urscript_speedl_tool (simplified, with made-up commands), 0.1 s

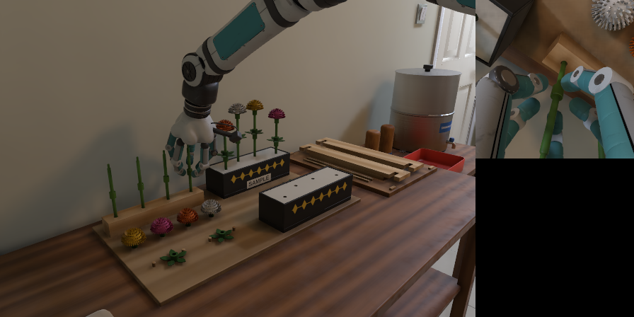R -124 328 844, -20 95 24, -92 -9 -39, 32, tips 0 -24 147, 23 -8 147, 14 19 147, -14 19 147, -23 -8 147. Base. Camera 441, -1 34 94, 100 2 0

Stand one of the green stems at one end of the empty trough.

speedl(in_tool([0.010, -0.008, 0.031, 0.00, 0.00, 0.00]), a=5)
rq_move(203)
set_thumb([0.000, 0.000, 0.000])
set_index([0.000, 0.000, 0.000])
set_middle([0.000, 0.000, 0.000])
set_ring([0.000, 0.000, 0.000])
set_little([0.000, 0.000, 0.000])
set_base([0.000, 0.000, 0.00])
